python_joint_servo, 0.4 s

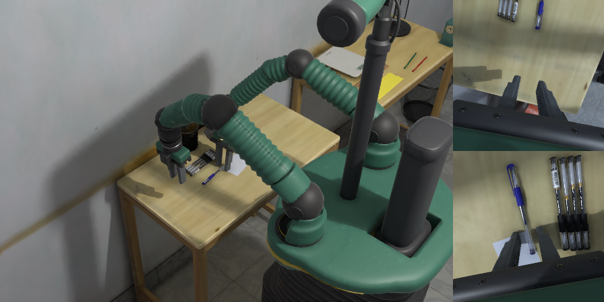R joints -1 64 17 78 -15 39 -72, 567 -62 14, 0 11 -99, 100 4 0, 30. L joints 14 47 20 88 -11 48 -83, 560 172 128, 0 -11 -99, -100 0 0, 30. Torso joints 628. Camera -468 1110 1460, 49 -57 -66, -75 -66 1
right.servo_j([-0.021, 1.110, 0.297, 1.364, -0.255, 0.685, -1.258])
right.gripper.move(0.030)
left.servo_j([0.241, 0.813, 0.346, 1.530, -0.193, 0.835, -1.442])
left.gripper.move(0.030)
torso.move(0.628)

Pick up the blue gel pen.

right.servo_j([-0.023, 1.112, 0.297, 1.363, -0.255, 0.686, -1.257])
right.gripper.move(0.003)
left.servo_j([0.241, 0.813, 0.346, 1.529, -0.193, 0.836, -1.442])
